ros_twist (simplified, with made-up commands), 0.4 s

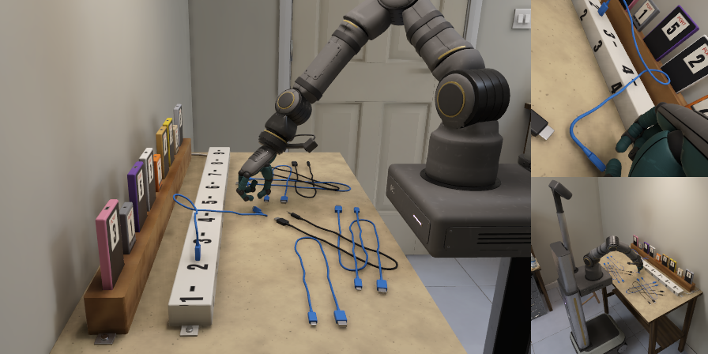R 461 -82 848, -1 -2 -100, 86 51 -2, 3, tips 14 27 90, 15 51 91, 5 36 62. Base. Camera 484 907 1243, -4 -94 -33, -100 4 1

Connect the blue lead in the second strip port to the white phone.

twist: {linear: {x: 0.006, y: 0.024, z: -0.033}, angular: {x: -0.24, y: 0.40, z: -0.02}}
gripper: {position: 0.003}
thumb: {thumb_x: 0.000, thumb_y: -0.003, thumb_z: 0.004}
index: {index_x: 0.000, index_y: 0.006, index_z: 0.004}
middle: {middle_x: 0.000, middle_y: 0.000, middle_z: 0.005}
cmd_vel: {linear: {x: 0.000, y: 0.000}, angular: {z: 0.000}}
